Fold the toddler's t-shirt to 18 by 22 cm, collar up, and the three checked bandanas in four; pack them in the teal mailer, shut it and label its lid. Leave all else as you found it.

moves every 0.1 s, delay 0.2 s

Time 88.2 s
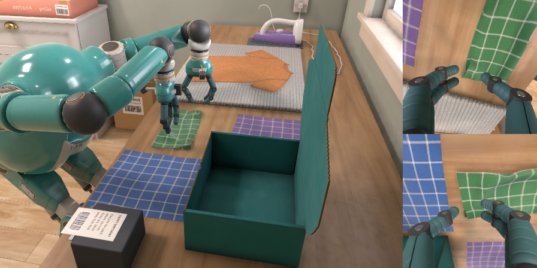C532 R473636484506600499516500599036t500473645i512526647m488526647e434594420 L496637525498600501401498484036t500527645i512474646m488474646e490599596

R489501501 L497500484501484501500
R491502501500499500500 L498500484500484501500
R493501501 L498500484500484500500
R494501501500499501500 L497500483500484500500
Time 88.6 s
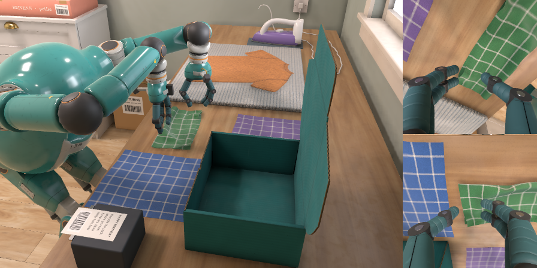C532 R468636485505600499515501599036t500473645i512526647m488526647e433593419 L495637519497600501408498461036t500527645i512474646m488474646e492598589

R496502500 L496500483501484500500
R497502500 L496500483501484500500
R497503500501500500500 L496501483500484500500
R497503500e498502498 L496502482500484501500e502496485
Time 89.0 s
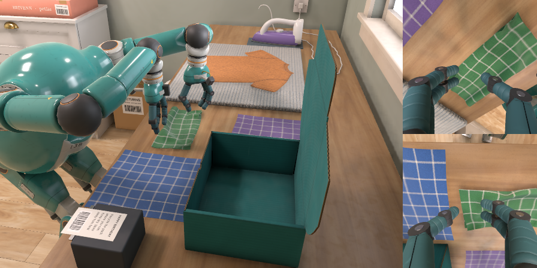C532 R465637485505600499513501599036t500473645i512526647m488526647e432593419 L493637511496600502420498439036t500527645i512474646m488474646e494598582

R498503500 L496502482501484501500
R498504500500499500500 L496502482501484500500
R498505500 L496504482501484500500
R499505500 L496504481500484500500
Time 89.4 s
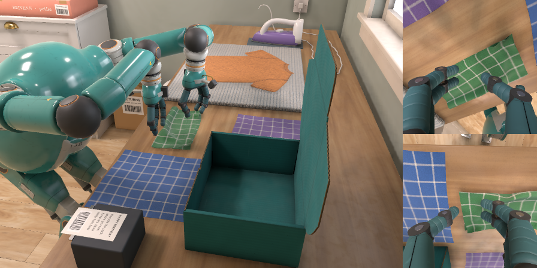C532 R464638485505600499513500599036t500473645i512526647m488526647e432594418 L491637504495600502437498422036t500527645i512474646m488474646e495597575

R499505500 L496505481500484500500
R498505500501500500500 L496505481501484500500
R499506500 L496505481501484500500
R499507499 L496506480501484500500
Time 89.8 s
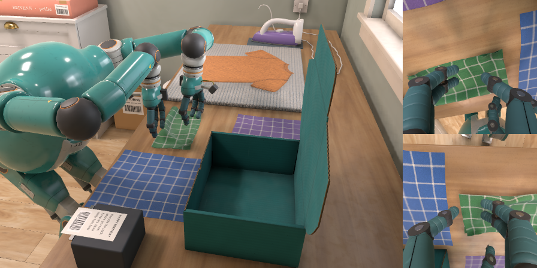C532 R464641485505600500513500599036t500473645i512526647m488526647e432595417 L490639495495600501458499409036t500527645i512474646m488474646e495597567

R500508500 L494511479500486500500
R500509500 L492515478500488500500
R500512501 L493520483501491499500
R500514500 L495522490501494499500
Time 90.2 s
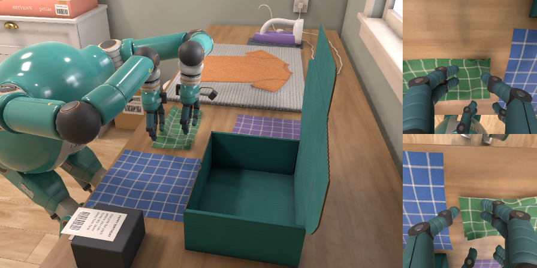C532 R463644485505600500513499599036t500473645i512526647m488526647e432597416 L487643486495600501479500402036t500527645i512474646m488474646e495598558

R500514500 L498520496500497500500
R499512500500500501500 L500515499
R499507500 L500508501
R500502500
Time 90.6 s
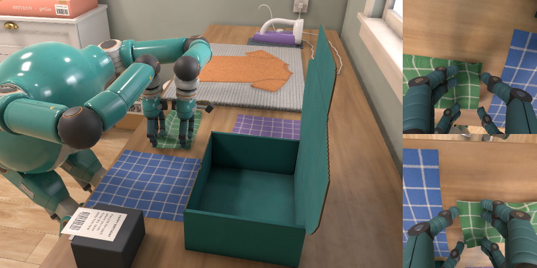C532 R463650485505600500513499599036t500473645i512526647m488526647e432601416 L486652482495600502487501401036t500527645i512474646m488474646e495602556

L500502500i500500501
hold
hold
R501501500503500499500 L500502500503500500500
R502502499506500499500 L500503500505500499500
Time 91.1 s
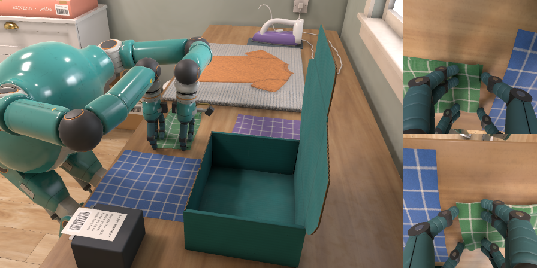C532 R463651485504600500513499599036t500473645i512526647m488526647e432601416 L486653483496600502487501401036t500527645i512474646m488474646e495602556

L500503499504500499500i500499501
L500503500
R500502501501499500500 Lt500501501
Rt500499501
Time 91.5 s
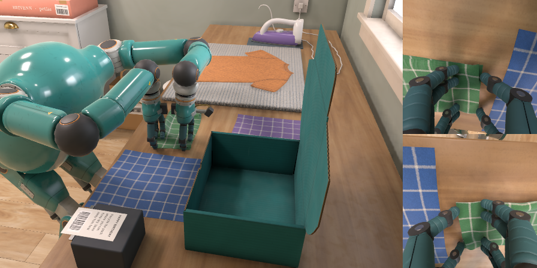C532 R463651485505600505513494599035t500474645i512526647m488526647e431603414 L486653482497600506488506401035t500526645i512474647m488474646e494602553

Rt500499501 Lt500501501
Rt500503501i500495500m500495500 Lt500497501i500505500m500503500
R501503501t500505500 L500503502t500496501i500506500m500504501
R501503503i500494500m500495500 L501503504t500496500m500504500
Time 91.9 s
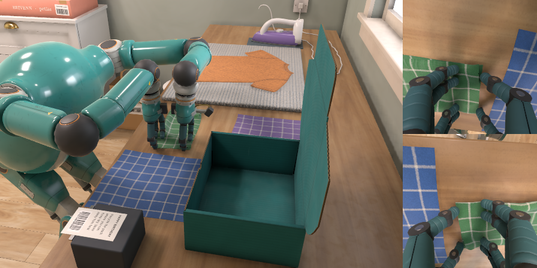C532 R463651485505600506512494599035t500473646i512525647m488525647e431603414 L486653482497600506488505401034t500526645i512475647m488474646e494602553

R501503504t500506500i500494500m500494500 L501504505t500494500i500506500m500505500
R501503505t500505500i500494500m500495500 L501504505i500506500m500505500
R501503504t500505500i500494500m500494500 L501504505t500495500i500506500m500505500
R501503504t500505500i500494500m500494500 L501503505t500494500i500506500m500505500e500497502
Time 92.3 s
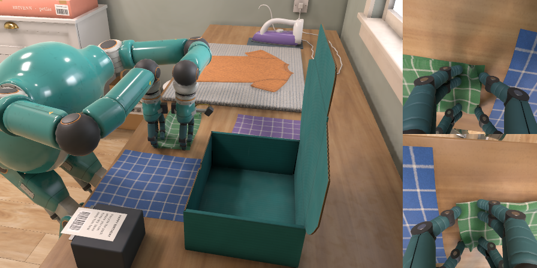C532 R464651486505600506512494599023t500478646i512518647m488518647e432603414 L486652483497600506488505401024t500522646i512482647m488480647e495602554

R500502504t500505500i500494500m500494500 L501503505i500506500m500505500
R500502505t500505500i500494500m500494500 L501503505t500494500i500506500m500505500
R501502505t500505500i500494500m500494500 L501503505t500494500i500506500m500505500
R501502504t500505500i500494500m500494500 L501503504t500494500i500506500m500505500
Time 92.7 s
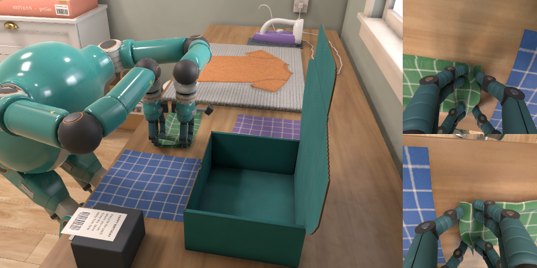C532 R464651488505600506512494599011t500483646i512511647m488512647e432603416 L486652485497600506488506401013t500517646i512488647m488485647e495601556

R501502503t500505500i500494500m500494500 L501503504t500494500i500506500m500505500
R500502503t500505500i500494500m500494500 L501503504t500494500i500506500m500505500
R500502504t500505500i500494499m500493499 L501503504t500494500i500505500m500505500
R500502504t500506500 L501503504501501501500t500494500i500505500m500506500
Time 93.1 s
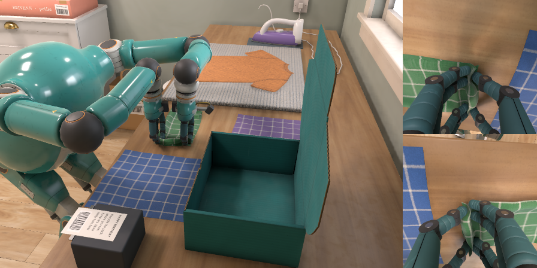C532 R464651489505600506512493599001t500488646i512505647m488506648e433603416 L486652486497600506488506401001t500511646i512495647m488491647e495601557

Rt500502499i500497499m500497499 Lt500498499m500506499
Rt500514494i500489495m500488495 Li500502499m500507499
Rt500525486i500480489m500480489 Lt500489496i500507497m500506497
Rt500532479i500474484m500474484 Lt500477489i500515492m500514492
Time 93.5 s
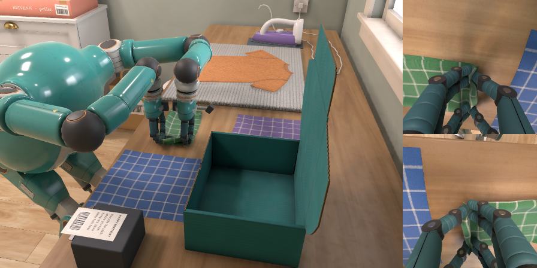C532 R464651490505600506512493599000t500489646i512502647m488503647e433603417 L486652487497600507487506401000t500512647i512496648m488495648e495601558

R500502501i500475485m500475485 Lt500467481i500524486m500522487
Rt500531480 Lt500466478i500527484m500524486
hold
Rt500530481
hold
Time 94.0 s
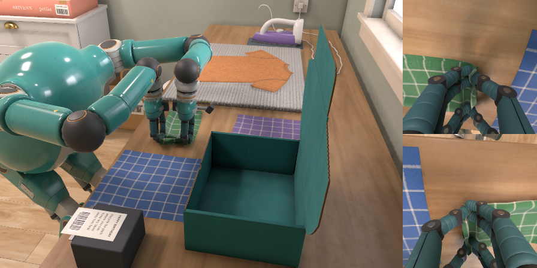C532 R464651490505600506512493599000t500491645i512501646m488501646e434603417 L486652487497600507487506401000t500509646i512496647m488496646e495601558

R500500501 L500501502
R500496503499500500500 L501498504500500501500
R501491505498501500500e504488509 L502492506499500501500
R501486507497501500500 L502486508498500500500
R501483510497500500500 L502483510497500500500
R502481512497500500500 L502481511497500501500
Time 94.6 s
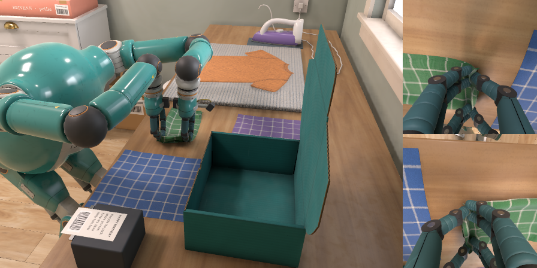C532 R465647492505600503513496599000t500491645i512501646m488501646e435599420 L487649489496600506487505401000t500509646i512496647m488496646e495600560

R502482513497501501500 L502482513498501501500
R502482513 L502482513498501501500
R503482514499501500500e503494509 L502482514e498489516
R503482515e504487517 L503482516
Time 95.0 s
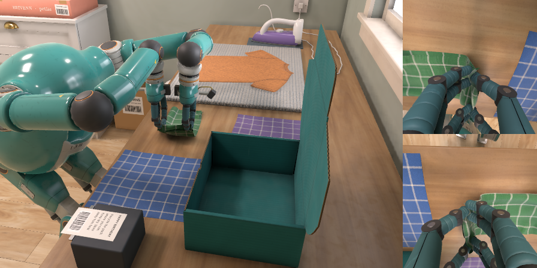C532 R465639497505600500513500599000t500491645i512501646m488501646e438593428 L487641494495600502486501401000t500509646i512496647m488496646e495597567

R503484517 L503484517500501500500
R503488518500501500500 L503488518
R504493519 L503492518500501500500
R504498520500502500500 L503498518500501500500
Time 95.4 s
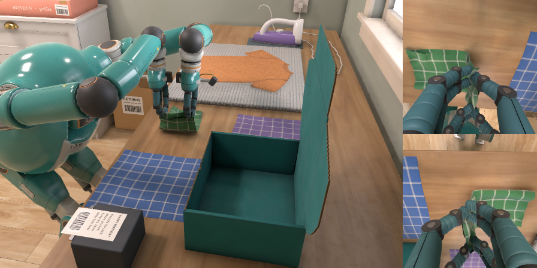C532 R467632504505600499514500599000t500491645i512501646m488501646e440589435 L489634502495600501485500401000t500509646i512496647m488497646e494594574

R504501521 L503502518500501500500
R504503521 L503503517500501500500
R504507520500501500500 L503506517500501500500
R503511518 L502511517
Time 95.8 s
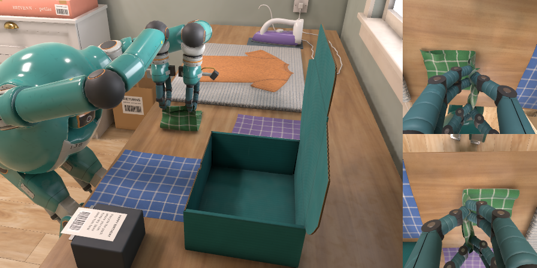C532 R468632513505600499516500599000t500491645i512501646m488501646e442588444 L490634509495600501484500401000t500509646i512496647m488497646e493594582

R503515516 L502515516
R503518515501501499500 L503518515501501500500
R502518515 L503518515
R503516515 L503517516
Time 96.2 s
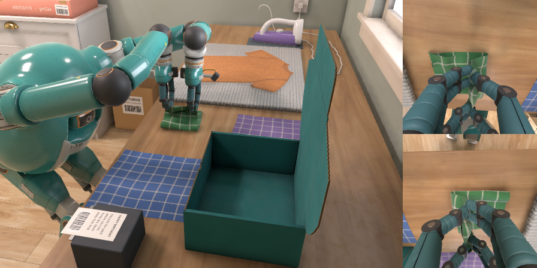C532 R470638521505600499517500598000t500491645i512501646m488501646e444591450 L491640516495600501483500402000t500509646i512496647m488497646e492597589

R503515516e503505515 L502515515
R502514514e502504514 L502514514e494500517
R502511511500501500500e502504511 L502512511500501500500e495499513
R501509508 L502508508e497502508
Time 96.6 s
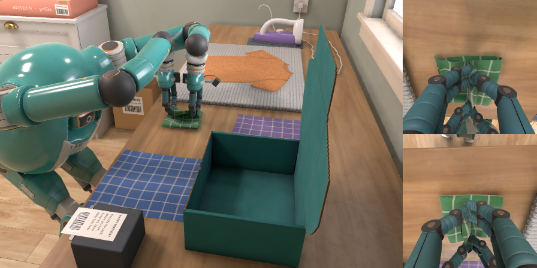C532 R471645527505600499518500598000t500491645i512501646m488501646e446594456 L492647523495600502482501402000t500509646i512496647m488497646e490599596

R501506504 L501505505
hold
R500500501
hold
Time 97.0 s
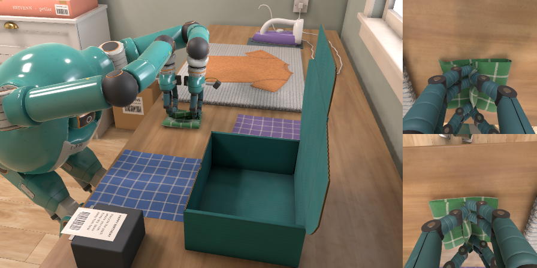C532 R471648529505600499519500598000t500491645i512501646m488501646e446595458 L493650525495600502481501402000t500509646i512496647m488497646e489599599

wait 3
R500500502t500529482i500478487m500478487 L501501502t500469480i500525486m500521488
R501500504t500517490i500490493m500491493 L502501504t500481489i500512492m500509494
R502500507t500497498i500510499m500510499 L503500507t500502497i500493498m500491499
R502500509t500486500i500521500m500521500 L503500509t500514499i500482499m500481500
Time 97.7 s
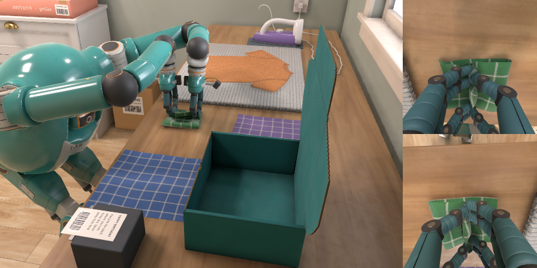C532 R471648530505600499519500598000t500491645i512501646m488501646e446596460 L493650526495600502481501402000t500509646i512496647m488497646e489599600

R502499511t500483501i500523501m500522501 L504500511t500517500i500481500m500480501
R502499513t500487502i500516501m500516501 L504499512
R503497513t500495501i500506501m500506501 L503497513t500505501i500494501m500494501
R503495513i500501500 L503495513
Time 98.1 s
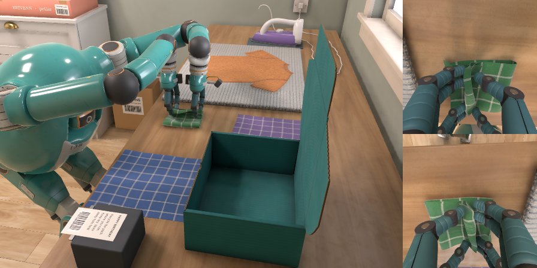C532 R472647534505600499519500598025t500478645i512520646m488520646e446596464 L494650530495600502481501402025t500522645i512480646m488480646e487599604

R502494510 L503494509m500501500
R501493506 L502493506m500501500
R501492502 L501492503
R500491501 L501490500500500501500
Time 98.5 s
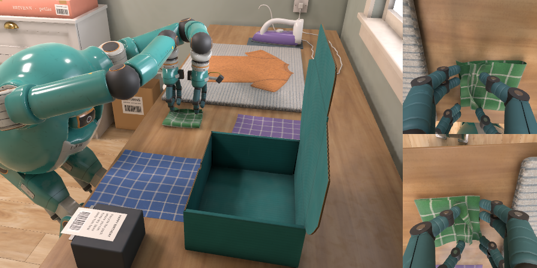C532 R473645539505600499519500598031t500475646i512523647m488523647e446594469 L496648535495600501481500402031t500524646i512476647m488476646e485598607

R499489500500500499500 L501489499
R499488499 L502488499
R498487499 L501487499500500501500
R498488499e497488500 L501488498
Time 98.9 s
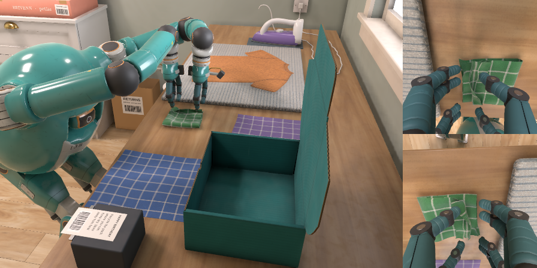C532 R473641539506600499519500598031t500475646i512523646m488523647e445592470 L496643535494600501481500402030t500524646i512477647m488477646e485597607

R499490499500500499500e498491500 L501490498
R500493499e499495500 L500493498
R500496499 L500497499
hold
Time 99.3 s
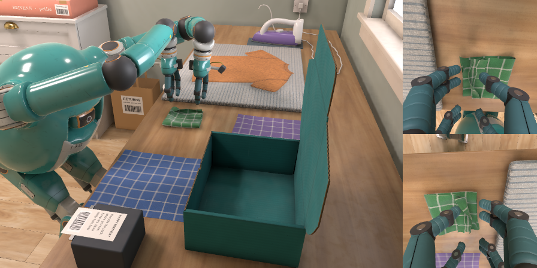C532 R472636539507600499518500598031t500475646i512523646m488523647e444589469 L497638534493600501481500402030t500524646i512477647m488477646e486596605

hold
hold
R497499493500502500500t500496500i500505500m500505500 L501499500t500505500i500495500m500495500
R495498485500504500500 L502498498
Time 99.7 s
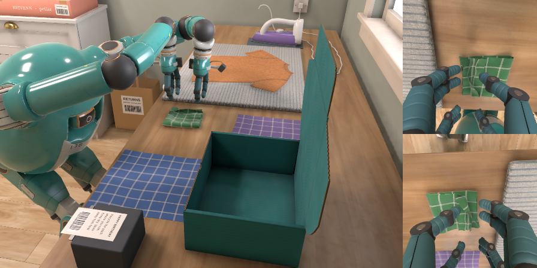C532 R473635539507600499519500598031t500475646i512523646m488523647e444588469 L497638534493600501481500402030t500524646i512477647m488477646e486596605

R492496475500507501500t500496500 L502496495500501500500
R490494468500510501500 L503496494
R489493462501511501500 L502496492500501499500
R488494459501512501500e494496458 L501496491500502499500
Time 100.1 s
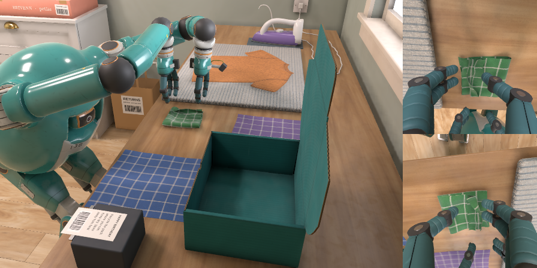C532 R469634529506600498529500596040t500471646i512528647m488528647e444588459 L498636532493600501480500402040t500529646i512472647m488472647e486595603

R489496458501513501500e491496457 L500497490500502499500
R490498458500513501500 L499499489499503499500
R491500457500514501500 L498500488499508499500
R492500456500515502500 L497500486499514499500
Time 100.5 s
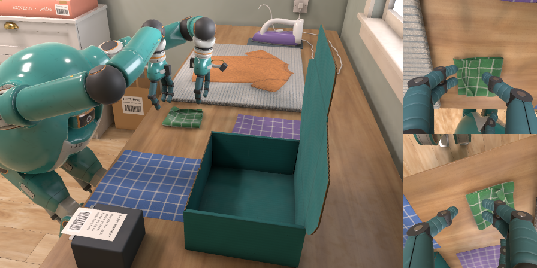C532 R464632511506600499546498589040t500471646i512528647m488528647e441587440 L498635528495600501477500403040t500529646i512472647m488472647e488595599

R493501455500515502500 L495500483500516499500
R494501454500516501500e480501461 L493500482500516499500e505497484
R495502454500516501500e477500462 L493501480499516499500
R495502454501516502500 L492501479499516499500
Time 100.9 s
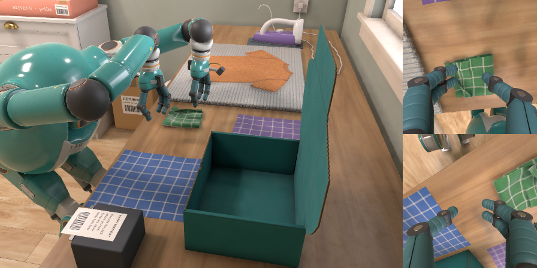C532 R461632491504600499565498576040t500471646i512528647m488528647e433588423 L496635521496600502456500410040t500529646i512472647m488472647e491595593

R496503454501516502500 L492501477499516499500
R497503455500516501500 L491501477499515499500
R497502457500516501500 L490502477499515499500
R497502459500515502500 L490502477499516499500
